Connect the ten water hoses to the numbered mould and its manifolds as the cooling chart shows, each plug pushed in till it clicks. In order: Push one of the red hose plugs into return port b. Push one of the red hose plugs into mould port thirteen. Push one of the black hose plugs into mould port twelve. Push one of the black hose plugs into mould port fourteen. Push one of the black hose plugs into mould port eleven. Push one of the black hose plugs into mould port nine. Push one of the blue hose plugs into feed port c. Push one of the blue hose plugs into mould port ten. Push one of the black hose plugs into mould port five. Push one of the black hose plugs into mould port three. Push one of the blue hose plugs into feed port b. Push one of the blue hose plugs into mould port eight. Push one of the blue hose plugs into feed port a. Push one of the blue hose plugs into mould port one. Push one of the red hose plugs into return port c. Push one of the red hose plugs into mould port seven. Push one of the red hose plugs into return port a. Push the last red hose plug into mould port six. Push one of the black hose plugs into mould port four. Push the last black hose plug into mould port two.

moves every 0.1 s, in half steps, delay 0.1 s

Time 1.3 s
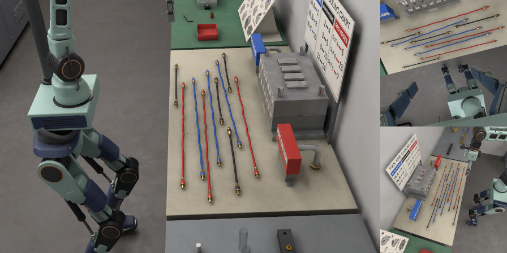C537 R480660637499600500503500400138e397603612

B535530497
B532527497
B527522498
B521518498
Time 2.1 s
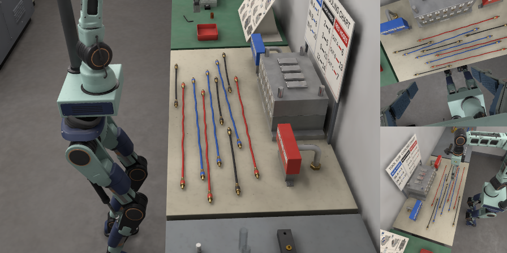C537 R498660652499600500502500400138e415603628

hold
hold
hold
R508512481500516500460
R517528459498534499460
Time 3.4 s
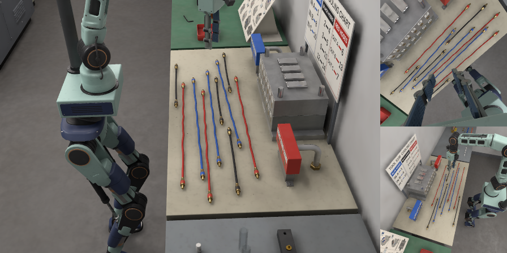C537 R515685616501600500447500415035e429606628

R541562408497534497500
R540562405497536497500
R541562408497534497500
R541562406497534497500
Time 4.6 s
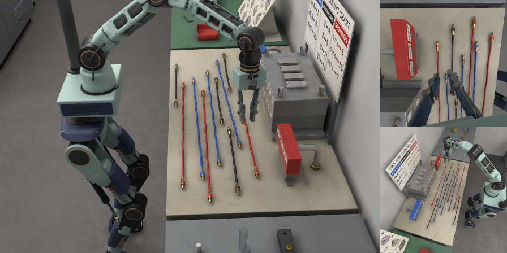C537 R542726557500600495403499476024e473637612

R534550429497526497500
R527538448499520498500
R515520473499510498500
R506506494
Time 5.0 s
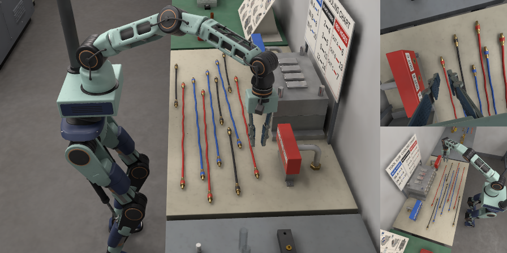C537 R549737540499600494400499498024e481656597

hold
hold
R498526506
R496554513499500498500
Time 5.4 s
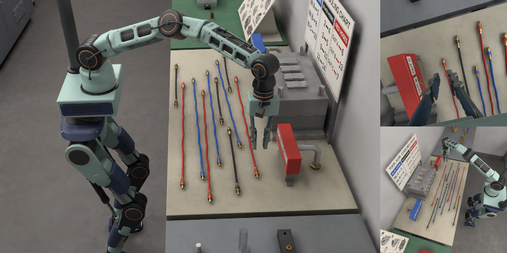C537 R550738540500600493400500498024e481656598

R497574516
R496580511
R496580507
R499568504
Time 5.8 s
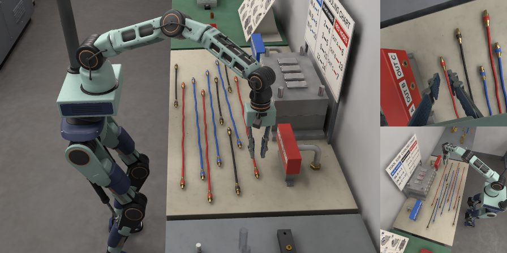C537 R549754543501600493400500498024e483659601

R499552502
R500534500
R500518500
hold
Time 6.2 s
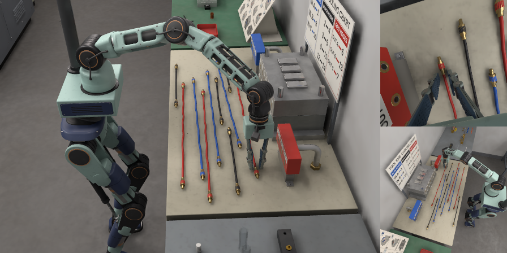C537 R549765543501600493400500498024e485663600

hold
R500498500500500500476
hold
hold
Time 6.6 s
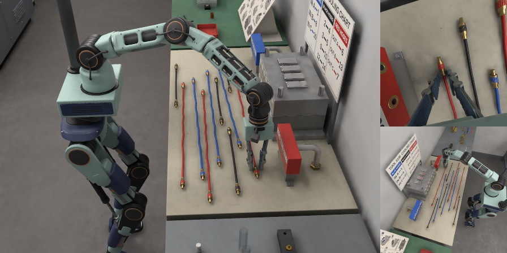C537 R549765543501600493400501498021e485663600

hold
hold
hold
R500496500500498500500
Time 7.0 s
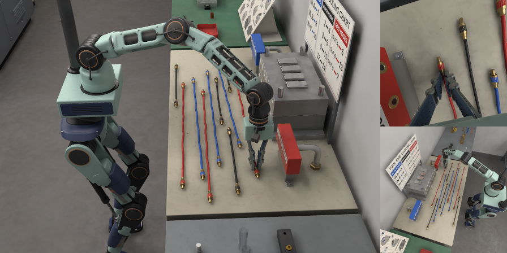C537 R549765543501600493400501498010e485663600

R500472500500494500500
R500444500500490500500
R498424501501476502500
R495422503501460504500e484462505
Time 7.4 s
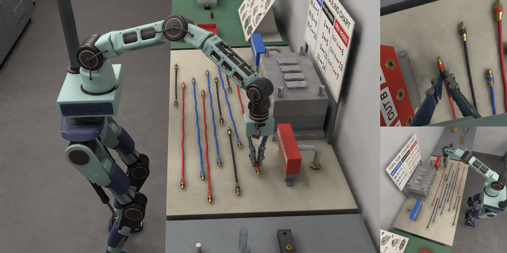C537 R549759543501600493400501493010e483660601

R495442503499450504500
R493464502499446504500
R493480502498444506500
R493486502498442506500
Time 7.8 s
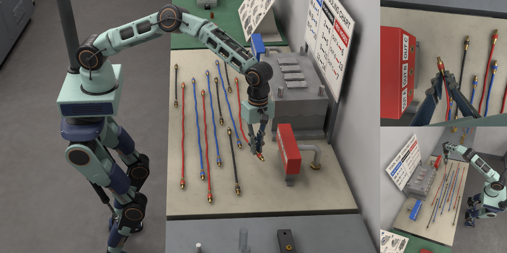C537 R547745543502600492411498454010e479650601

R493490504498442506500
R491488503496444505500
R491488503497444503500
R493488504497442503500
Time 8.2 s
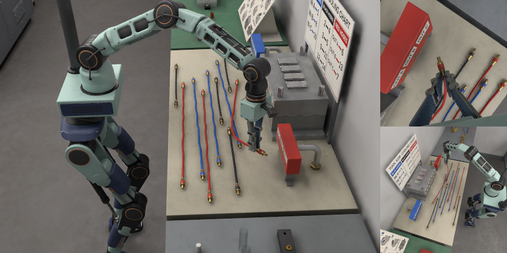C537 R546743544502600491435495424010e477647601

R491488501497442503500
R495492503497444503500
R506504506499446502500
R519518508499452502500
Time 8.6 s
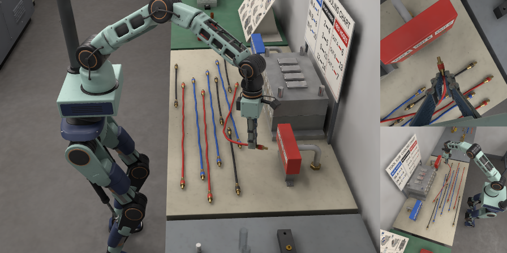C537 R545741545505599490479492403010e473642599

R529526507500466500500
R530530505500480500500
R518520503
R506506502
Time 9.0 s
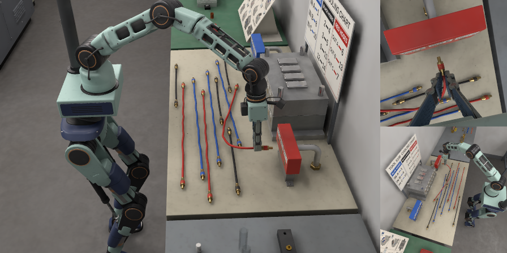C537 R550746546507599492501492400010e476646597

hold
R500498500500498500500
hold
hold
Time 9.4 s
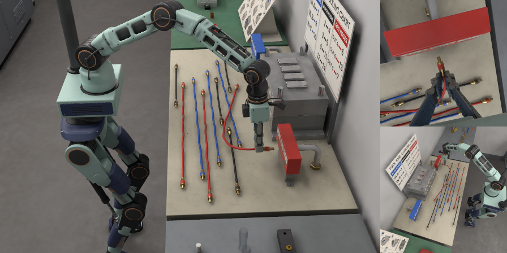C537 R551746547507599492502492400010e476647597

R512500487499500498500
R524500478497502495500
R522502482
R517500491
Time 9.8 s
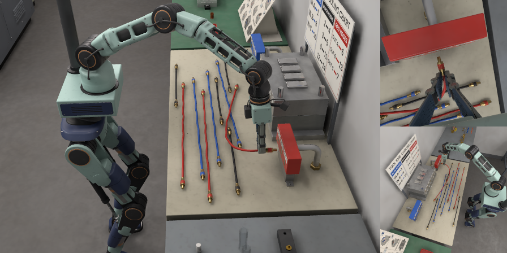C537 R553746544509599491502491400010e477649595

R516498496
R518498497
R519500500501498498500
R523500501
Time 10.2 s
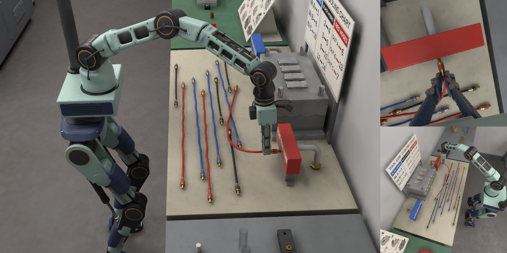C537 R557746543509599491501491400010e479653594

R529498501
R531496501499500496500
R537494501
R539494502
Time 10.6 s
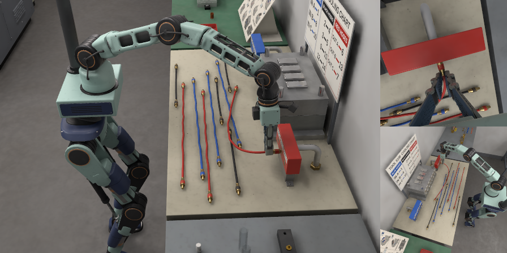C537 R559746543507599492502492400010e481660592

R533494502
R529496502
R512496502
R496498501498498493500
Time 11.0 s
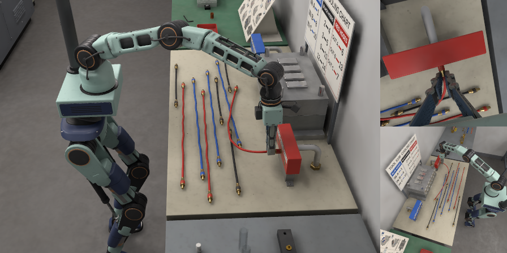C537 R560746543507599492501492400010e481659592

R493498502
R493498502
hold
hold
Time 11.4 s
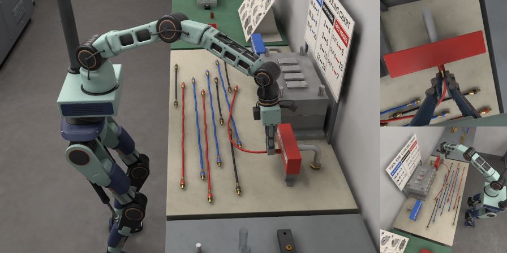C537 R560747543510599491502491400010e480656593

R498498501502500501514
R500498500
hold
R501494502500498500500
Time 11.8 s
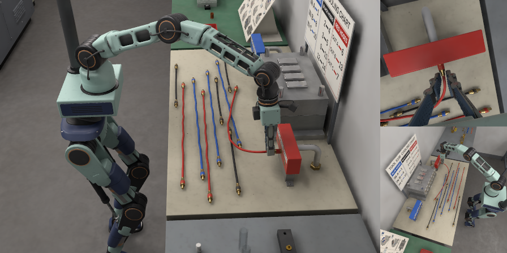C537 R560746543510599492502491400024e480656593

R498466514500490500500
R496440532500478500500
R491448570501470502500e480440544
R484472608501464502500
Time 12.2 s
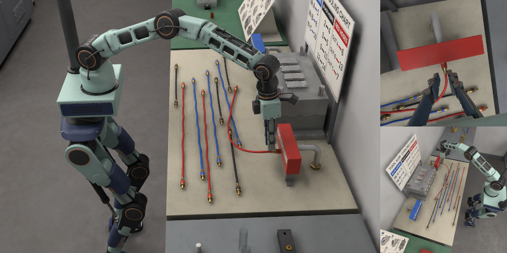C537 R559739546511599492510491401024e477651595

R483490624501462502500
R482498626503462503500
R481504628505464504500
R481504628503464503500
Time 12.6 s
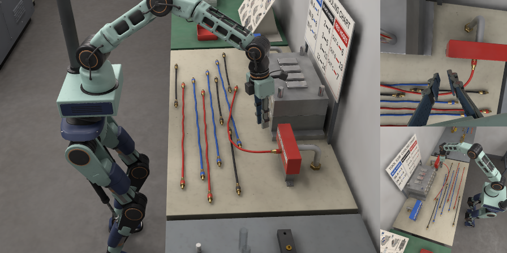C537 R555736572511599497538493408024e472636607

R482502626503464505500
R483502629505462506500
R483502629505462506500
R483502629503464505500
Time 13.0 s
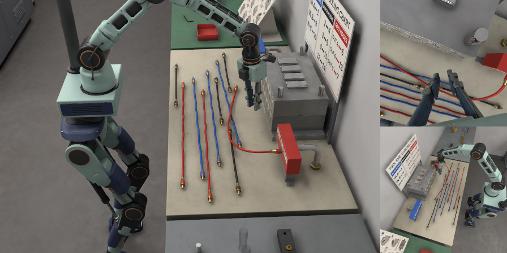C537 R550736604509600502565496424024e466628619

R483502629503464505500
R483502629503464505500
R484502627503464503500e495498544
R483502629503464503500
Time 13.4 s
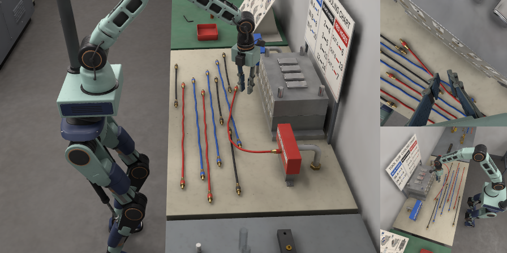C537 R546737632505600505584499445024e464627628

R481502628501464502500
R483502622499464502500
R485502602500470500500
R491502577500478500500
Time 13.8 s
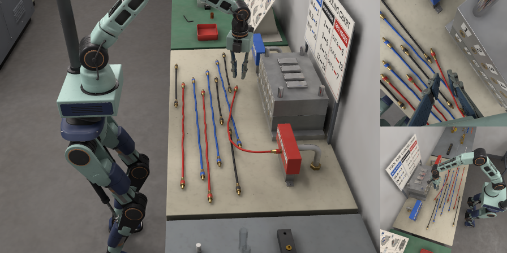C537 R541737657502600506595500467024e464627636

R495502542
R498500512502498501500
hold
R501500498
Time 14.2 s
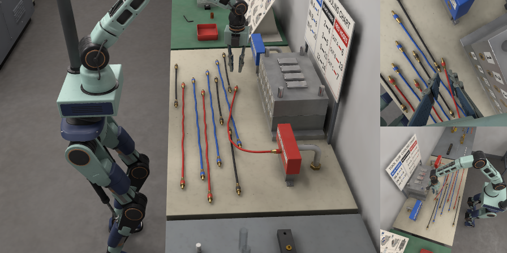C537 R540737667501600506597501477024e464628639

R501504498
R496526484501500498500
R495552469
R494572467502500499500
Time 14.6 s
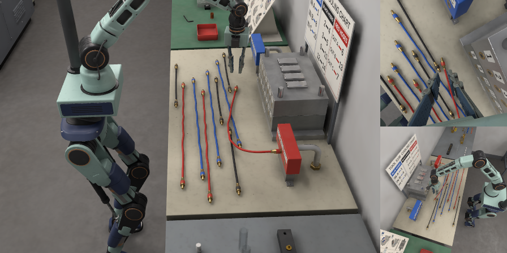C537 R539741665502600507597500477024e465629638

R494580473
R496576484
R499566491
R499552496
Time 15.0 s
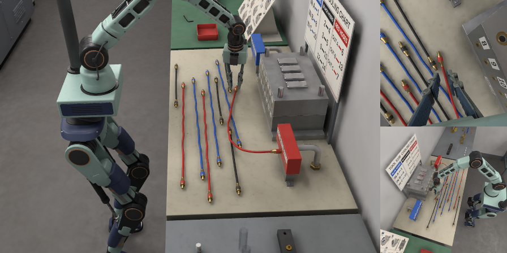C537 R539756660502600508597500477024e469634636

R500534500
R503516511
R506504523
R505502525
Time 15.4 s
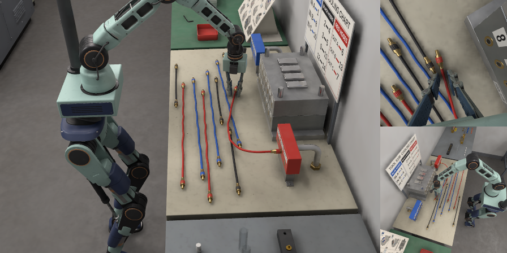C537 R539764661502600508597500477024e473638638

R506504523
R505502512
hold
R499502502
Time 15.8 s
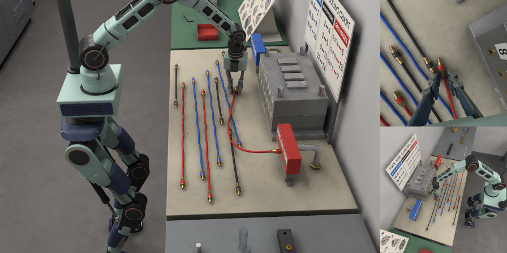C537 R540765665502600507597500477024e473639639

hold
R499502502502500501476
hold
hold
hold
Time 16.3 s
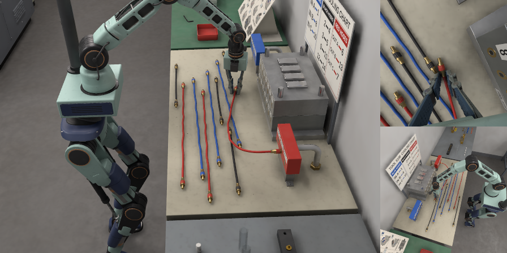C537 R540765665502600508597500477015e473639639

hold
hold
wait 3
R500500500498500499510
R500498500
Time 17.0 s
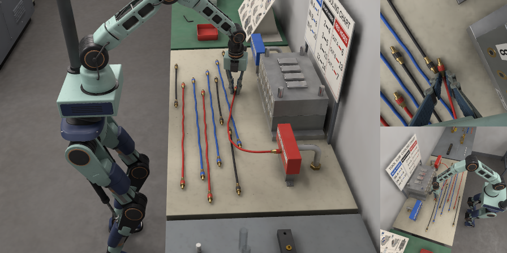C537 R540765665502600508597500477014e473639639

R500498500501500498500
R500498500
R501500498500500500500
R499502496498500501500
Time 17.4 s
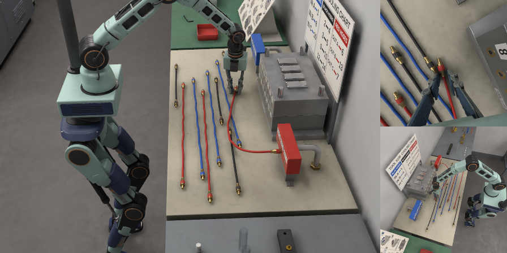C537 R540765665503600508597499477025e473639639

hold
hold
hold
R500500500500500500476
hold
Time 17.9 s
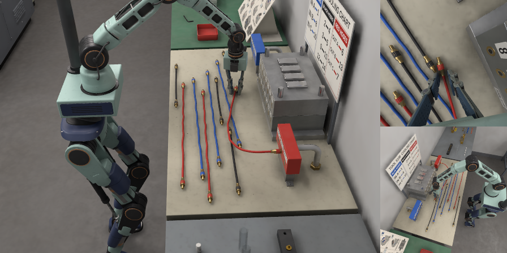C537 R539765664502600507597500477024e473639640

hold
hold
hold
hold
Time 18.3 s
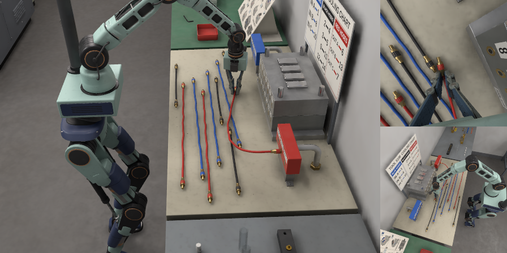C537 R539765664502600507597500477010e473639640

hold
hold
R500472500500504500500
R499442496502510501500
R498422479502522501500
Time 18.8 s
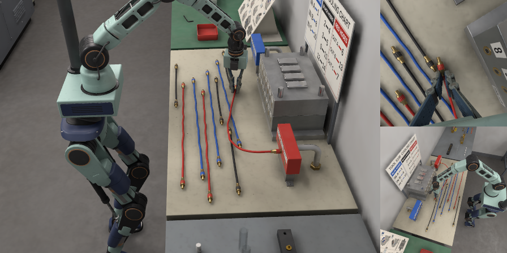C537 R539759664502600507596500473009e470636639

R500422458500536500500e464458493
R503446436500548500500e473468492
R501476421501556502500
R500494410502558501500
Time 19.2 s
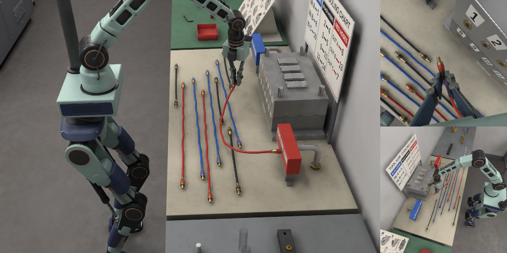C537 R540747653504600507585500447009e465629637

R500498410500558500500
R500498412498558499500
R502498413498558499500
R502498411500558500500
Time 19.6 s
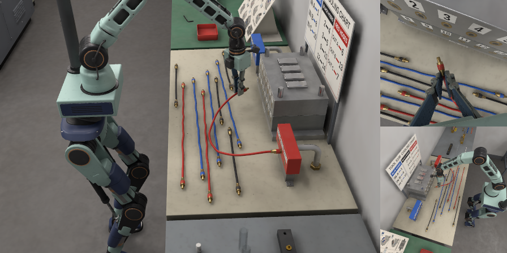C537 R541747631507600504548500412009e463626632

R504498411500556500500
R514512421499552498500
R527526433499546498500
R534532458500532500500
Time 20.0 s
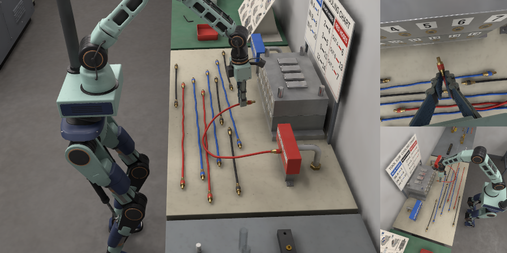C537 R544749614509600501510500400009e467630628

R532530478500516500500
R519520491498506499500
hold
hold
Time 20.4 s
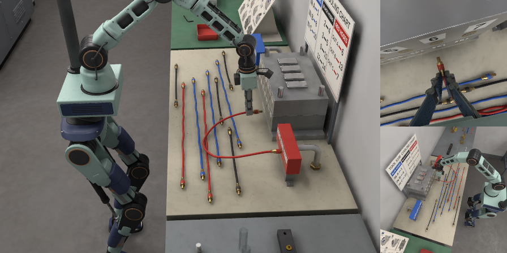C537 R549754611508600500502500400009e472635628

R499498502
R502500499
R511500491501502498500
R522498484
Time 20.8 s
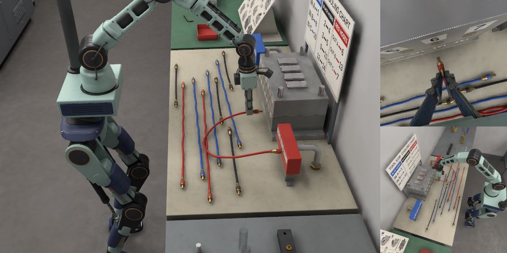C537 R550754610509600500502500400009e472635628

R521500488501502498500
R516500495
R518498497
R520498498
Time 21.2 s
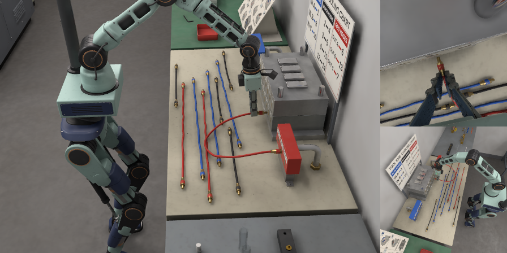C537 R554753609510600500501500400009e474637626

R519500500
R521498500
R527498500499500496500
R529496501500500494500
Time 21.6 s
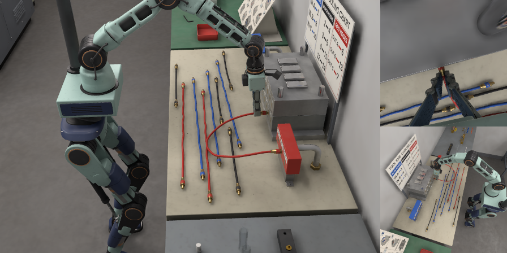C537 R556754609508600500501500400009e476640626

R535494500
R540494500
R532494499
R527494500
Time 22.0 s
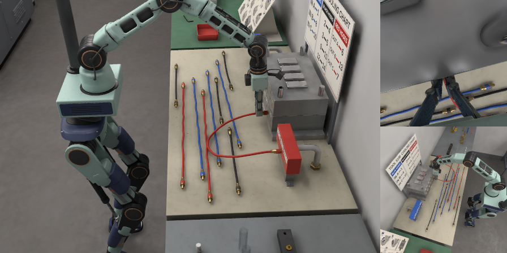C537 R558754609507600501501501400009e478643626

R513496500
R496498501500500494500
R492498500
hold
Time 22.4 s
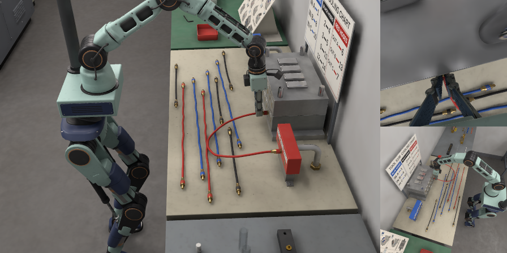C537 R558754609510600501501500400009e477641626

hold
R498498501500500500514
R500498500
R502496501
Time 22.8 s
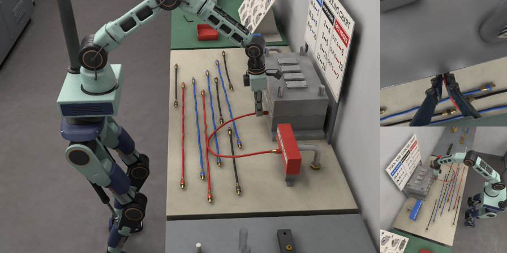C537 R558753609510599501501500400015e476641626

R500490500498498499500
R494466498498484501500e486482504
R487442494499468502500e477470493
R473446485501452502500
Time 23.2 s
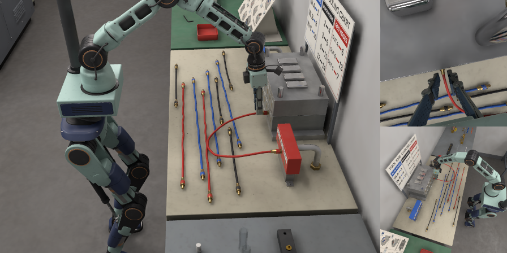C537 R557748608510600500510499400024e475639626

R459464477501440502500
R454480473499434502500
R452488473499432502500
R452494473499434504500
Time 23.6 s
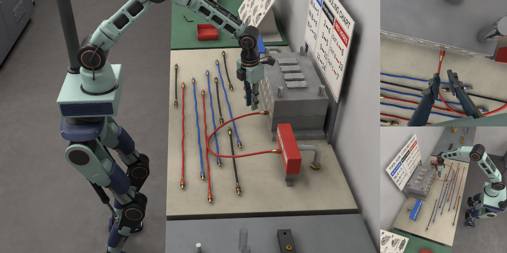C537 R547740602508600505559499419024e466629617

R451494470499434504500
R450492472499432504500
R450492472499432502500
R452492473498434501500
